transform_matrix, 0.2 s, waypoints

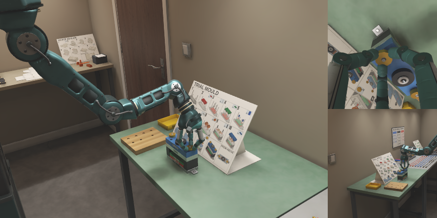R 582 -66 115, -1 0 -100, -43 90 1, 19, tips 0 -16 151, 17 10 152, -15 9 151. Base. Camera 17 -977 746, 41 82 -39, 88 -47 -7
matrix: -0.902 -0.432 -0.007 0.582 -0.432 0.902 0.003 -0.066 0.005 0.006 -1.000 0.115; gripper: 0.019; thumb: 0.000 -0.016 0.151; index: 0.017 0.010 0.152; middle: -0.015 0.009 0.151
base: 0.000 0.000 0.000

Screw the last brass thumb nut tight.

matrix: -0.972 -0.235 -0.007 0.582 -0.235 0.972 0.004 -0.064 0.006 0.006 -1.000 0.117; gripper: 0.005; thumb: 0.000 0.003 0.141; index: -0.010 -0.006 0.134; middle: 0.010 -0.005 0.135
